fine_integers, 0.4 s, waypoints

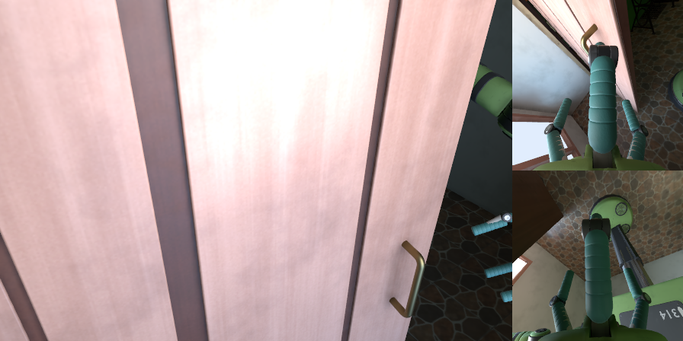R 333 20 1209, 0 0 -100, 0 -100 0, 102. L 365 636 1142, 73 -54 -42, -59 -80 0, 102. Camera 922 849 1660, -46 -68 -56, -82 57 -2
33282,2003,120931,-31411,9,0,10195,36542,63613,114205,22782,-7486,14506,10157

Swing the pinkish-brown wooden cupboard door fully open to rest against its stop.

33405,2032,120908,-31416,-5,-10,10191,35745,64164,114681,22824,-7539,14491,10200
